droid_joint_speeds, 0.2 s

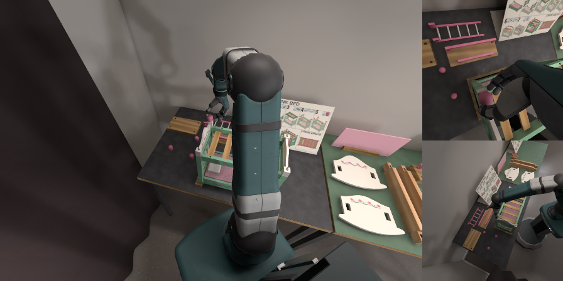R joints 20 26 94 60 80, 556 -139 340, 10 59 -80, -14 -79 -60, 33, tips 15 23 124, 21 70 125, 4 71 125. Torso joints 727. Base. Camera 9 139 895, 57 -29 -77, -45 -89 0

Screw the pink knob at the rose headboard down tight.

[-0.01, 0.21, -0.33, 0.12, -1.95, 0.74, 0.000, 0.023, -0.005, 0.000, -0.012, -0.005, 0.000, -0.014, 0.000, 0.000, 0.000, 0.000, 0.00]
